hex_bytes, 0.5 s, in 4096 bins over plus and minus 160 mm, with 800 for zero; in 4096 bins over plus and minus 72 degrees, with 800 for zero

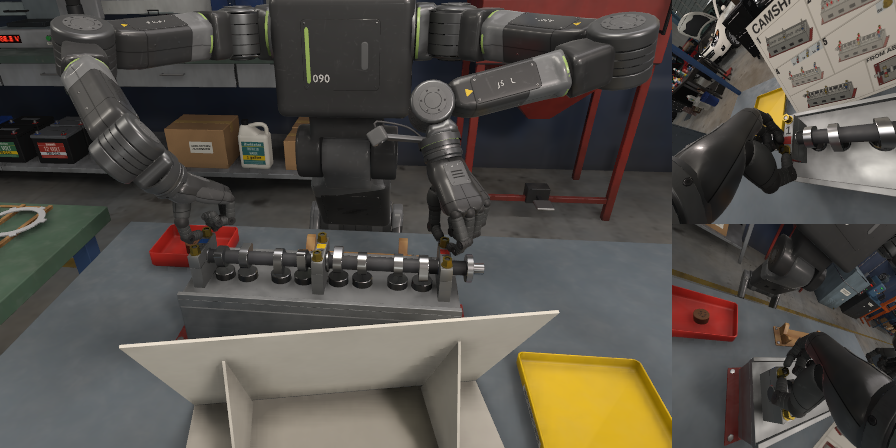R -224 423 693, 1 100 0, 64 -1 77, 9, tips 18 30 106, 18 64 108, 6 44 74, -10 41 66, -21 39 60. L 164 422 646, -1 100 0, -35 0 94, 9, tips 18 -30 107, 18 -64 107, 6 -43 74, -10 -40 66, -22 -40 59. Base. Camera 582, -1 50 86, 100 2 0

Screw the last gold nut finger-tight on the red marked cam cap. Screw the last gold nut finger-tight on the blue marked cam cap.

81B81B7FE8067FF20AE6A8008008008008008008008008008008008008008008007FD82C7FE80180A205E6F800800800800800800800800800800800800800800800800800800
